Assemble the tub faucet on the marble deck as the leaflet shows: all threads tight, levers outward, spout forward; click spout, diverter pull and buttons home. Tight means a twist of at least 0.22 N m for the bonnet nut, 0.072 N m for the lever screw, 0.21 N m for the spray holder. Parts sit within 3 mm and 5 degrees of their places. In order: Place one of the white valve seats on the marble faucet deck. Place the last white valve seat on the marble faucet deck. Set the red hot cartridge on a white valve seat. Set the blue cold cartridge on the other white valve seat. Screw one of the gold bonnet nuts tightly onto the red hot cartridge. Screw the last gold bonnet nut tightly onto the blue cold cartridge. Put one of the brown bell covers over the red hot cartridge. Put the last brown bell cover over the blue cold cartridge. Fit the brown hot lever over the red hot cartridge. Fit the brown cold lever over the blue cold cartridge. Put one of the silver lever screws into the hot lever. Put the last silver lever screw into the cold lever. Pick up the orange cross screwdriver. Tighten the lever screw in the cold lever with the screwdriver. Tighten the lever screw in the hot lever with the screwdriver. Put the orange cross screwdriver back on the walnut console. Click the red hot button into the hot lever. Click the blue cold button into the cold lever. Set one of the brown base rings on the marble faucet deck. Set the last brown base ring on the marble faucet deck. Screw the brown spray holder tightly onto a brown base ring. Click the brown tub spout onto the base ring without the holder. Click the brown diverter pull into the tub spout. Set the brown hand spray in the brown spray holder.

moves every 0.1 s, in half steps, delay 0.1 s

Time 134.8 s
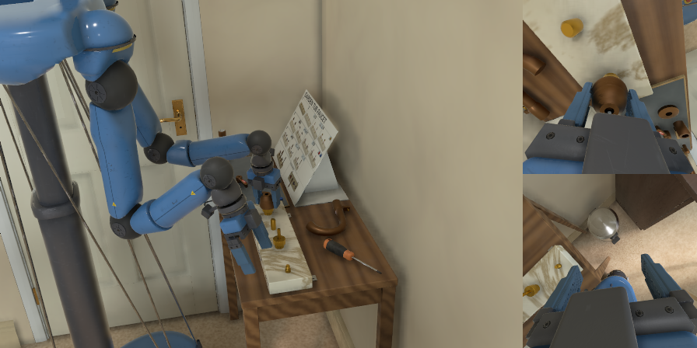C528 R486702520535593486462500408094e404692554 L492736640507599514413499549054e410686648

L501498504
L501498504
hold
L502500502496500501500
L500500500491500505500
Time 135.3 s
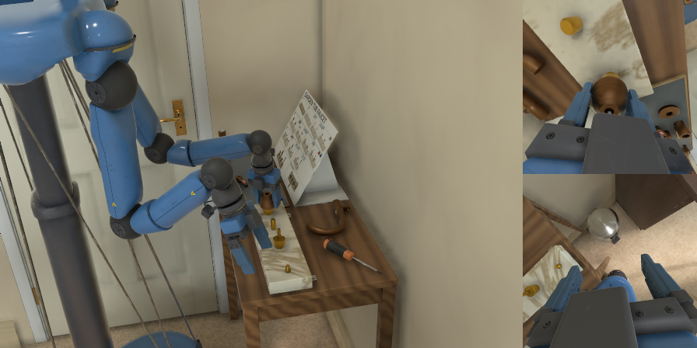C528 R486702520535593486462500408094e404692554 L492736640507599514413499548054e410686648

L498500500489500506500
L498500498489500506500
L499500496489500506500
L497500495489500504500
L496500497493500503500
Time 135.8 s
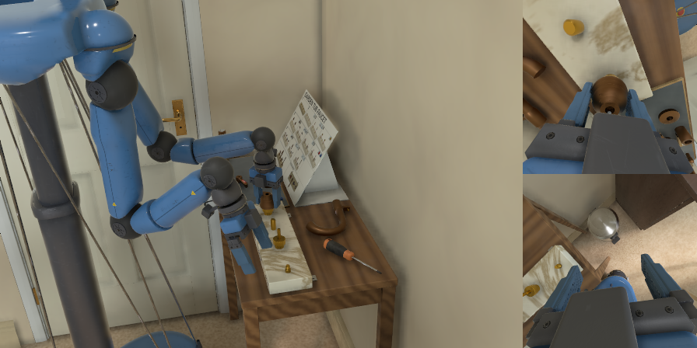C528 R486702520535593486462500408094e404692554 L492737640501600504413499549054e412685650

L498500498
hold
hold
hold
L500504500
L498510500
